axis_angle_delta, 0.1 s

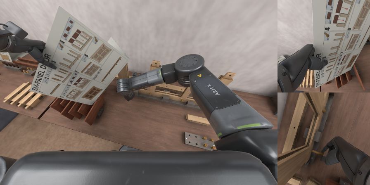R 471 96 104, 59 50 -64, -19 -68 -71, 3, tips 15 34 124, 16 60 126, 7 44 67, -10 42 60, -22 40 55. L 392 375 410, 0 0 -100, -100 -2 0, 0, tips 19 -42 124, 21 -55 125, 4 -51 125, -12 -48 121, -27 -49 109. Base. Head 0 55. Camera 64 2 674, 57 0 -82, 0 -100 0

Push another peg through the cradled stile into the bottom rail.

right position: 0.2 0.7 -1.0; rotation: 0.32 -0.95 0.00 0.3; gripper: 0.0; thumb: 0.1 0.8 -0.2; index: 0.1 -0.8 -0.2; middle: 0.0 0.0 0.0; ring: 0.0 0.0 -0.1; little: 0.1 0.0 0.0
left position: 0.0 0.0 0.1; rotation: 0.99 -0.15 -0.02 0.3; gripper: 0.0; thumb: -0.7 -2.5 -1.3; index: -0.1 1.7 -0.8; middle: 0.1 0.8 -0.5; ring: 0.1 0.2 -0.1; little: 0.0 0.0 0.0
base: 0.0 0.0 0.0
